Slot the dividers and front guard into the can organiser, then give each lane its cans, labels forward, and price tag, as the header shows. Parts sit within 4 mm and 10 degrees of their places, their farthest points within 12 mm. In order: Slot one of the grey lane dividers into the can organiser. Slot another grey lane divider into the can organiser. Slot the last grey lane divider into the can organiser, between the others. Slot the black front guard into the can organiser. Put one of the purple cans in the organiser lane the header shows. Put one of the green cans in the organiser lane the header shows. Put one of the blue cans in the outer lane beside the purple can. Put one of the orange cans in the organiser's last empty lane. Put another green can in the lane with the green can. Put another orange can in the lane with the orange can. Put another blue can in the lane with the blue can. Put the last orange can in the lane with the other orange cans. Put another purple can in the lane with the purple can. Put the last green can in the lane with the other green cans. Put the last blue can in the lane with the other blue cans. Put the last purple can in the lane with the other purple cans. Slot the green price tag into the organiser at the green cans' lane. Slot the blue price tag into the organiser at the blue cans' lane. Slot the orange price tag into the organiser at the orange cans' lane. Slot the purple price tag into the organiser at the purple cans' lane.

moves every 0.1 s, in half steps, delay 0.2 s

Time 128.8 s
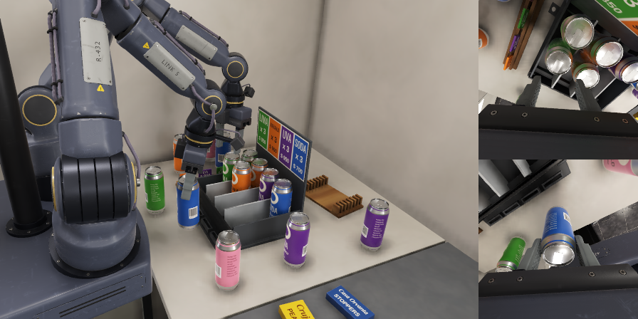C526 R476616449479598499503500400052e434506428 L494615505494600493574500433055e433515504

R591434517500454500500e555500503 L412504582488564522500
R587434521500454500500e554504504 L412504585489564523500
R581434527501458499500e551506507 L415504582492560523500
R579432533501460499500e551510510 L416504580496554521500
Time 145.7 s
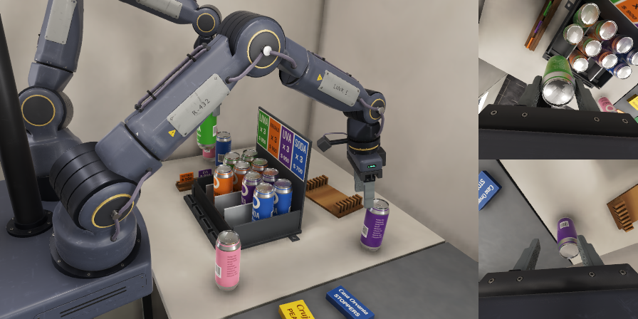C526 R581618448519598502492499600060e505525414 L483586499500600501583501444052e408501499

R530498515503484497500 L501522501499492499500
R511496505 L496510499
hold
hold
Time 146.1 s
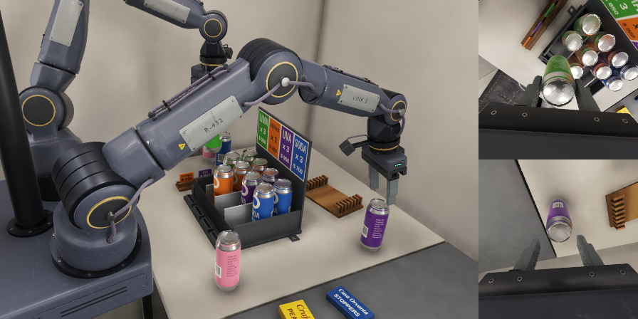C526 R591618453520598506474500596060e513536414 L486590500500600500589500454052e412502499

hold
hold
R497498500
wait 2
R497498500 L497510500501498499500
L496528502
L497552503
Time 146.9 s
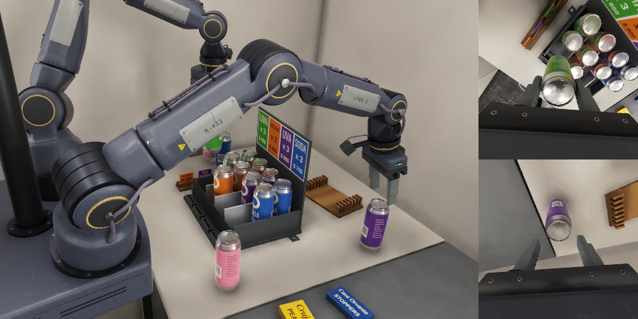C526 R591618453520598506474499596060e513536415 L485590500500600500589500454052e412502499

L500570503
L499586501
L500590500
L503584503
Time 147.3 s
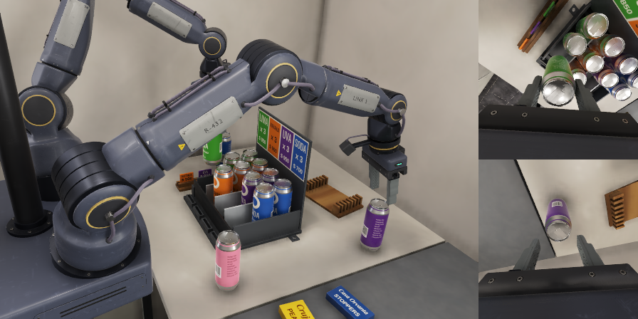C526 R591618453520598506474499596060e513536415 L486602501500600501589500454052e416504500

L506576505e549532518
L506562503e540530516
L503554500
L500542500
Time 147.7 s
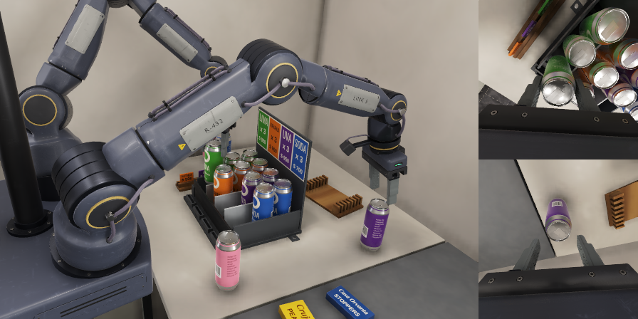C526 R592618453520598506474499596060e513536415 L487619502500600501589500454052e425509503

L499534501
L497524500
L497516500
L499506499
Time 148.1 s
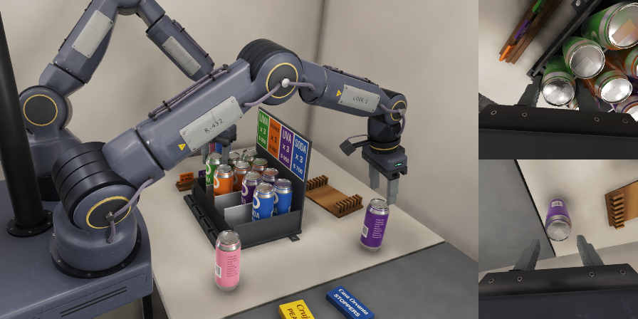C526 R591618453520598506474499596060e513536415 L487628502501600501589500454052e431514504

hold
hold
L499502499500500500521
hold
hold
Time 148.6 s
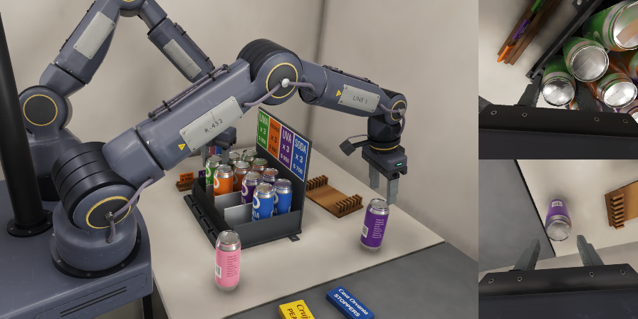C526 R591618453520598506474499596060e513536415 L487630502501600501589500454052e432515504

hold
hold
L497498500
R493492496 L497490500
R487486493 L497478500
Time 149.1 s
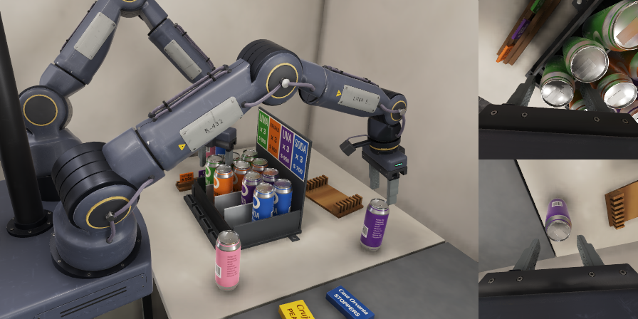C526 R592618453520598506474499597060e513536415 L487630502500600501589500454073e433515504

R477476487 L499460499
R464466477 L499442499500502500500
R457456470 L503438511500512500500
R454452467e464444480 L512448531500526500500
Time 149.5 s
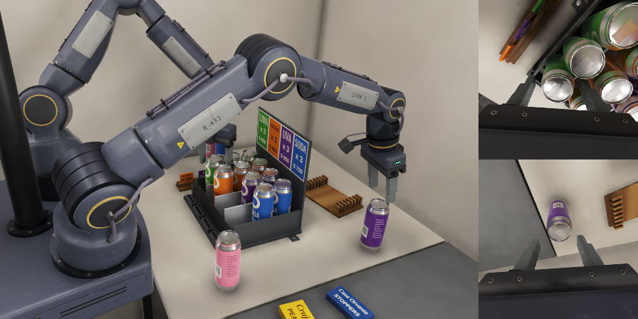C526 R589616452520598506474499596060e511533413 L487627502500600501589500454073e430513504

R460460476 L521466550500540500500
R470472482 L526478563500552500500
R483484489 L525486567500560500500
R493492493 L522492567500564500500
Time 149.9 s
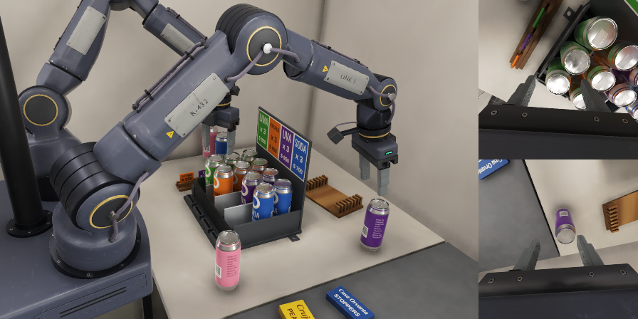C526 R581607446521598506474499596060e504521408 L490616507501600501580500440073e426512506

L516496565500566500500
L508500565500566500500
L500502561500564500500
L496504562501564499500
